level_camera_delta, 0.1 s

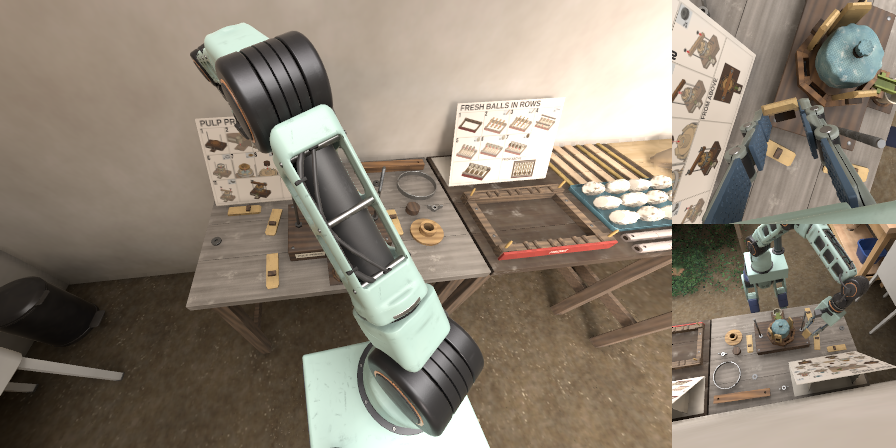R -140 433 577, 36 93 7, 62 -18 -76, 35. Base. Camera 669, 0 78 63, 100 0 0

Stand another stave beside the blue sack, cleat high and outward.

R520497505504543504490
